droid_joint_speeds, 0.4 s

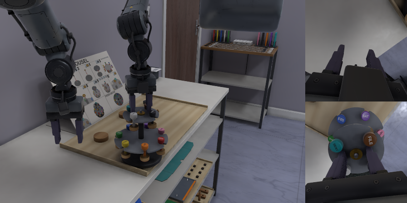R joints 82 8 -116 112 -67 -17 69, 292 -15 1017, 0 0 -100, -83 -56 0, 45. L joints 86 37 -119 102 -59 -10 87, 427 208 1001, 0 0 -100, -91 -41 0, 53. Torso joints 630. Base. Camera -47 820 1420, 31 -87 -38, -94 -34 0

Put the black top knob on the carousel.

[0.07, 0.02, 0.06, 0.08, -0.06, 0.05, 0.06, 0.52, 0.00, 0.00, 0.00, 0.00, 0.00, 0.00, 0.00, 0.44, 0.000, 0.000, 0.000, 0.000]
